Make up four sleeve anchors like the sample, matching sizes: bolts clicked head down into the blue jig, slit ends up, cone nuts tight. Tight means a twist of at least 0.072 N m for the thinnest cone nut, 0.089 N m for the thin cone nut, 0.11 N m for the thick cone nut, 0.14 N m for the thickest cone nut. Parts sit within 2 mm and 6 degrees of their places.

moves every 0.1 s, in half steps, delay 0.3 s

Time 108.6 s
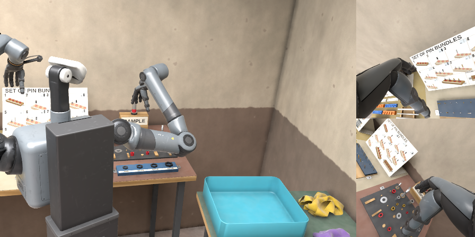C522 R467650657500600500436500577096t517487622i529606624m506607625r482607621e521663586 L329633636500600501563501423096t517513622i529394623m506393625r482393621e312608536

hold
R500496500 L500496500
R500490500e500490500 L500490500e500490500
R500480500e499480498 L500480500e500480500
R499472498e499472498 L499472498e500470500
R499464498e500464500 L499464498e500464500
R500454500e499458503 L500454500e500458500
R500446500e500452504 L500448500e503454501
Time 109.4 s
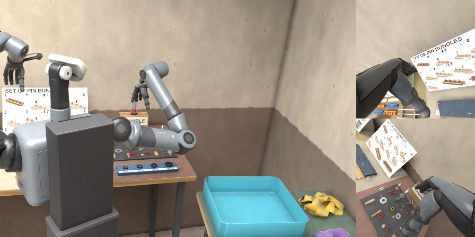C522 R467647658500600500436500577096t517487622i529606624m506607625r482607621e521661586 L329629636500600501563501423096t517513622i529394623m506393625r482393621e312606536

R500450500e499454503 L500450500e503454501
R500454500e500456500 L502454499e500456500
R500458500e501456497 L502458499e500456500
R499458498e501458497 L500458500e500458500
R499458498e500458500 L497456499e500458500
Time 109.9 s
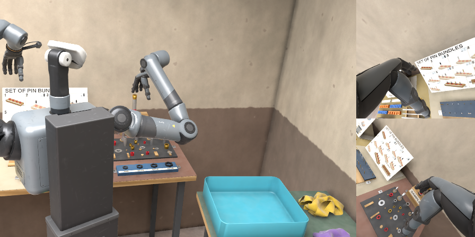C522 R467634657500600500436500577096t517487622i529606624m506607625r482607621e521649587 L329617636500600501564501423096t517513622i529394623m506393625r482393621e312595536

R500456500e501458502 L499456498e500458500
R500460500e500460500 L500460500e500460500
R500458500e500460500 L500460500e500460500
R500460500e500460500 L500460500e500460500
R500462500e499462498 L500462500e500460500
